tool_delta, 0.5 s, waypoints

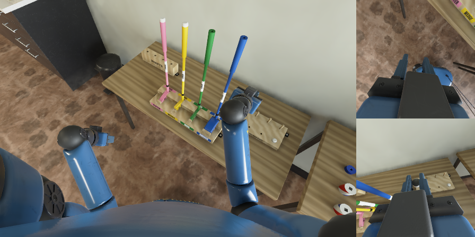R 290 534 443, 57 45 69, 77 1 -63, 21. L -308 684 317, 4 91 41, 99 0 -11, 40. Base. Camera 872, 0 85 52, 100 0 0

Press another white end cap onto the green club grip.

R621403369502499499479 L500500500
